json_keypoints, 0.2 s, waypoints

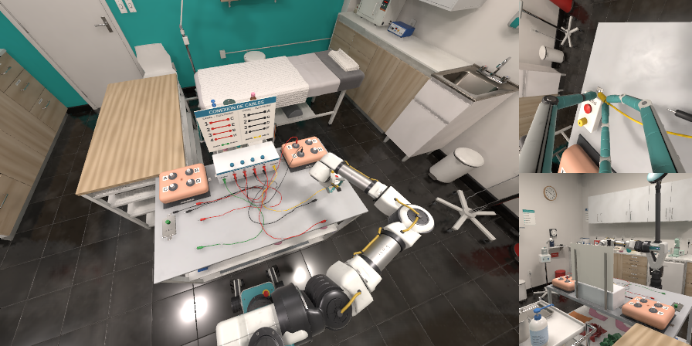R 499 -585 73, 3 -59 -80, 20 79 -58, 16, tips 0 -26 199, 8 4 200, -8 4 200. Base. Camera 143 -30 976, 53 -14 -84, -27 -96 0
{"arm": {"points": [495.6, -513.5, 169.1, 495.3, -599.3, 83.2, 502.6, -570.4, 62.1], "thumb": [0.0, -26.4, 199.5], "index": [7.8, 4.1, 200.5], "middle": [-7.6, 4.0, 200.4]}, "base": [0.0, 0.0, 0.000]}

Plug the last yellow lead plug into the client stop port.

{"arm": {"points": [498.5, -525.3, 184.3, 500.1, -597.9, 88.2, 505.9, -580.2, 77.4], "thumb": [0.0, -26.0, 199.4], "index": [-0.4, 2.8, 197.7], "middle": [0.7, 3.0, 197.6]}}
